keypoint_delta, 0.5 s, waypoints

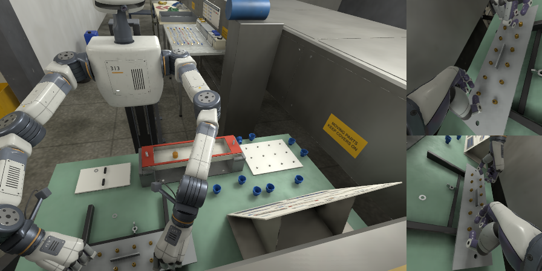R -312 641 199, 0 100 0, 99 0 -11, 10, tips 18 29 106, 18 64 108, 6 43 74, -10 40 66, -21 39 60. L -66 642 211, 0 100 0, 44 0 90, 10, tips 17 -29 106, 18 -64 108, 6 -44 74, -10 -40 66, -21 -39 60. Base. Camera 690, 3 65 76, 100 -5 0

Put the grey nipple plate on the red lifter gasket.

R500521499496500502504500501t500500500i500499500m499500500r500500500l500500500 L500520499502499504498499496t500500500i500500500m500500500r500500500l500500500
